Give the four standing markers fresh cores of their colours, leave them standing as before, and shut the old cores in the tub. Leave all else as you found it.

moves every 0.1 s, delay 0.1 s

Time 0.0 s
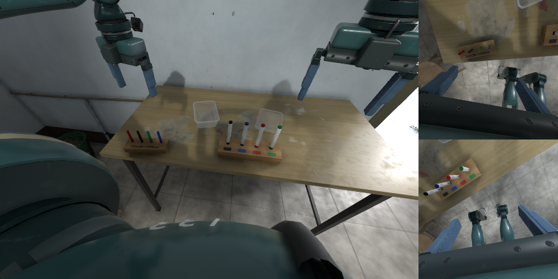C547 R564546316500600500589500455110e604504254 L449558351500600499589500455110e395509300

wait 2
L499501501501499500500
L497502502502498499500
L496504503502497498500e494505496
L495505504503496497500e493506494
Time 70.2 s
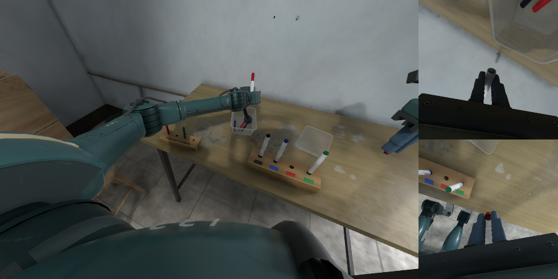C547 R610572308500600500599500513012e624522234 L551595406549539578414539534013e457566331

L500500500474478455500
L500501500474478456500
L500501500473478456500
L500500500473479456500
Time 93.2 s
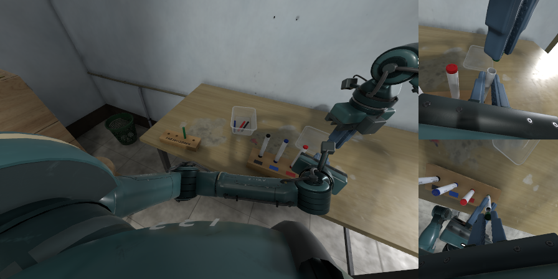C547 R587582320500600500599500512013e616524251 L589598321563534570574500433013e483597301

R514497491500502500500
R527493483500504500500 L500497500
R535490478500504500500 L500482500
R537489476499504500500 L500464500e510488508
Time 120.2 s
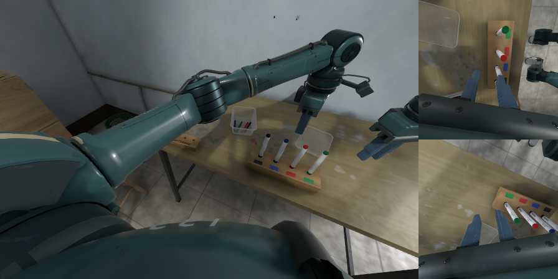C547 R604581310495600505400495497029e623518235 L572582336505600496436500423032e498546320

R500500500497551502500
R500499500497552502500
R500500500497552502500
R501500500497552502500
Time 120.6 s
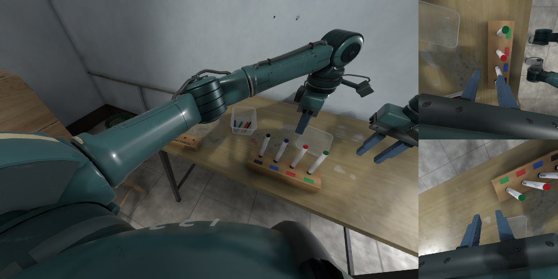C547 R604580310495600504426493567029e622515235 L572581336505600496436500423032e498546320

R500500500497552502500e496490500
R500500500497552502500
R500500500497552502500
R500500500497552502500e500500500
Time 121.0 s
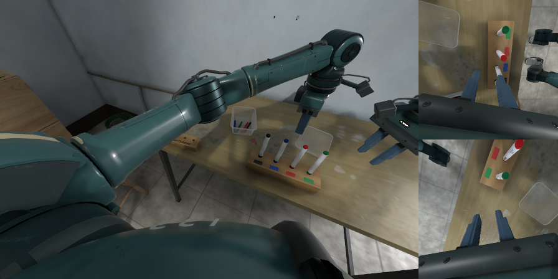C547 R604581310495600504494495600029e620511235 L572581336505600496436500423032e498546320

R500500500497552502500
R500500500498548502500
R500500500499530501500
R500500500499511500500
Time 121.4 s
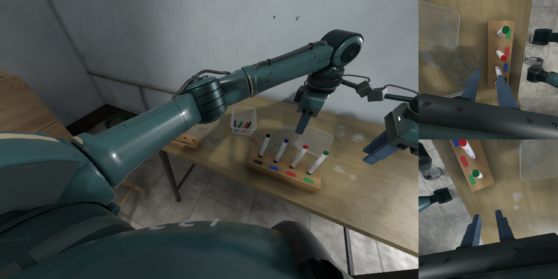C547 R604581310495600505561499579029e620510235 L572582336505600496436500423032e498546320

hold
hold
hold
B507499500
B520497500
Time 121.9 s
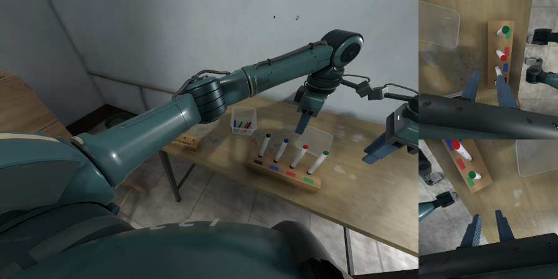C547 R604581310495600504564500577029e620510236 L572581336505600496436500423032e499546321

B535495500
B547494501
B555493501
B560492501
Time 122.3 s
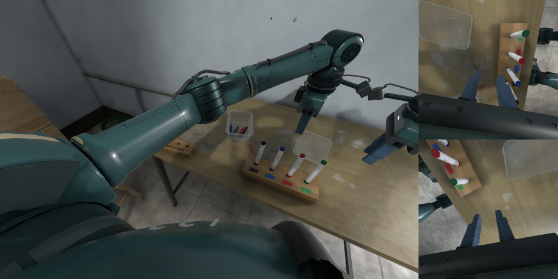C546 R604581310495600504564500577029e621510238 L572581336505600496436500423032e500546323

B561492501
B558492501
B551493500
B541495500
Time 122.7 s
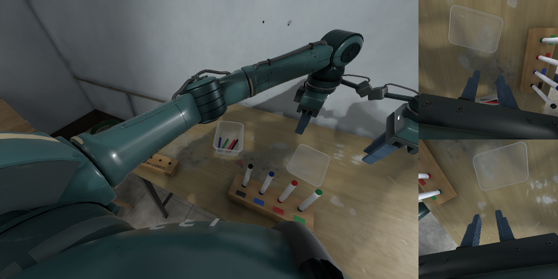C547 R604581310495600504564500577029e619510235 L572582336505600496436500423032e498546320

B528497500
B513498501
hold
hold
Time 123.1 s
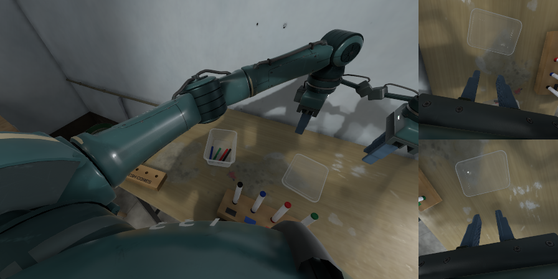C547 R604581310495600504564500577029e619510235 L572582335505600496436500423032e498546320

hold
hold
hold
hold
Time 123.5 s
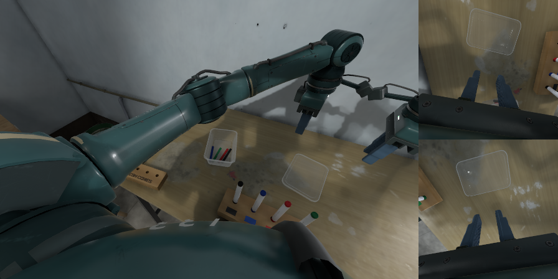C547 R604581310495600504564500577029e620510235 L572582336505600496436500423032e498546320

R500519500500500500472 L501519500500500500468
R501538500 L501539499
R501549499e506524508 L502550499
R500549500e507530507 L502550499
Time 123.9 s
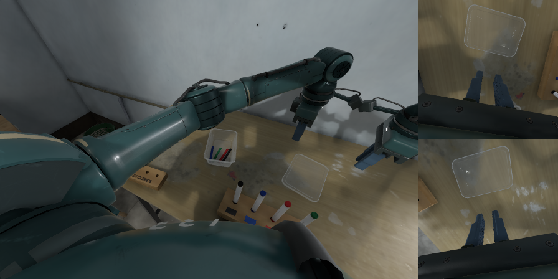C547 R604591310495600504564500577013e620513237 L572592335505600496436500423018e497550320

R501549499e505528507 L501550499
R502547500e501523510 L501548499
R500537500e500516507 L501537499
R500525499e500512505 L501526499
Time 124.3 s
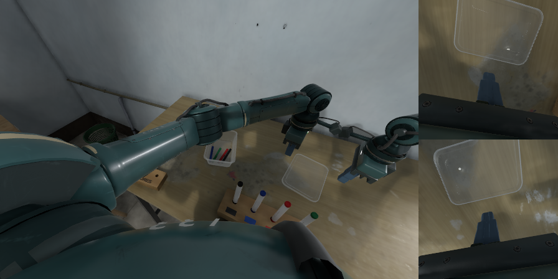C547 R604612310495600504564500577000e622524241 L573613335505600496436500423000e497561318

R500512500e500506502 L501513500
R500504500e500501500 L500504500
Re500500500
hold
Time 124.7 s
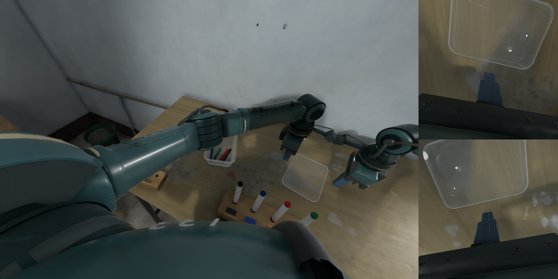C547 R604617310495600504564500577000e622528242 L573618335505600496436500423000e497563317

R500501500 L500501500
R499508501 L502507499
R498514502500499501500 L503514498
R498516502 L503516497
